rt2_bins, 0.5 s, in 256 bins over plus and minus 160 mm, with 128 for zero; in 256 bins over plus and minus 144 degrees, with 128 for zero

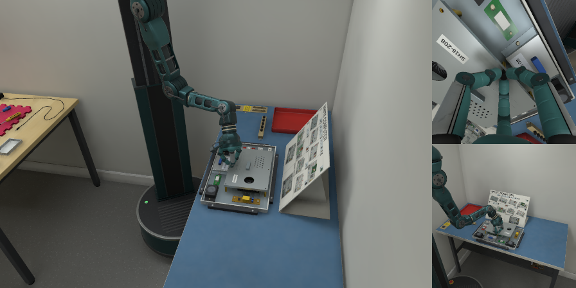R 422 208 70, 0 1 -100, -99 16 0, 9, tips 0 -13 152, 11 6 152, -11 7 152. Base. Camera 1478 -144 1043, -76 21 -62, 30 95 -5

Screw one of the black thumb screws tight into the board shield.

0 128 128 128 128 128 73 255 128 134 124 121 124 122 136 123 122 128 128 128
